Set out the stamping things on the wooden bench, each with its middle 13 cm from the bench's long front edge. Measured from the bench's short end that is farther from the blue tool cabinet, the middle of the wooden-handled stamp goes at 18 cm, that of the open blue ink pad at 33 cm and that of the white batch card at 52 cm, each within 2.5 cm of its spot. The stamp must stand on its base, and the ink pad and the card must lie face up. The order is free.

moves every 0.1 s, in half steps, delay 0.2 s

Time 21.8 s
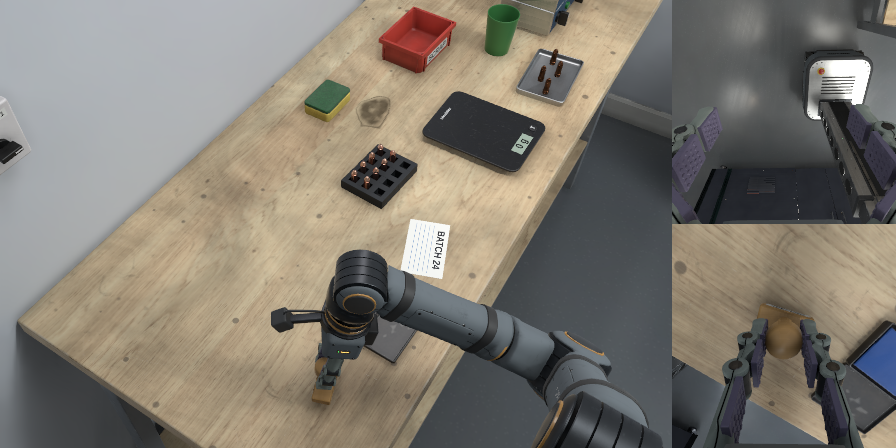C550 R493737372478598498496501600028e577716359 L414694240500600500554500584106e464611180

hold
R502504499
hold
hold
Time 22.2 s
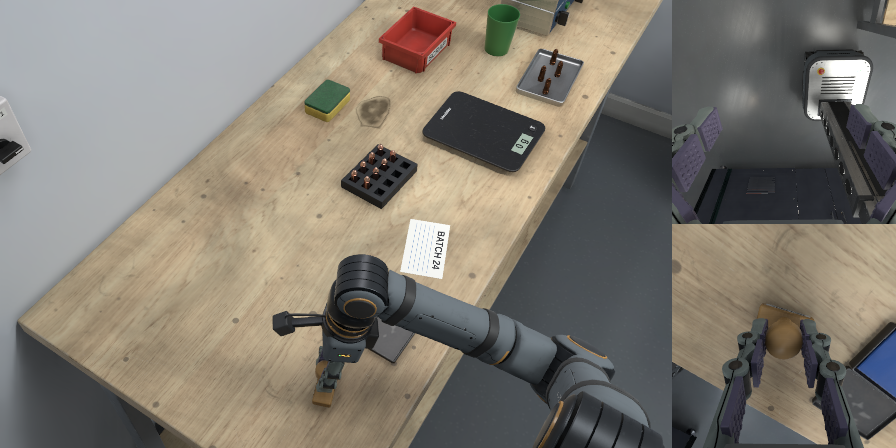C550 R493738372478598498496501600028e578716359 L415694239500600500554500584106e464611180

hold
R502498499
hold
hold
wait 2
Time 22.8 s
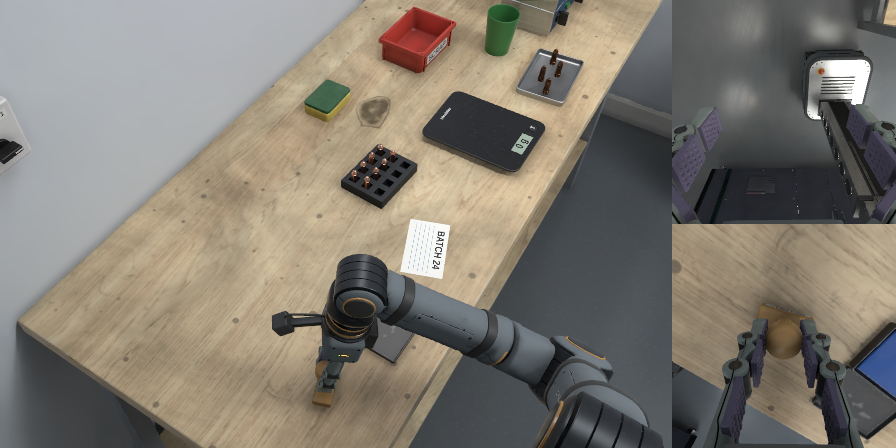C550 R493738372478598498496501600028e577717359 L414694240500600500554500584106e464611180

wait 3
R502498499500500500540
R502502499500500500540
R502504499500500500540
R503504501500500500540
R502500499500500500540
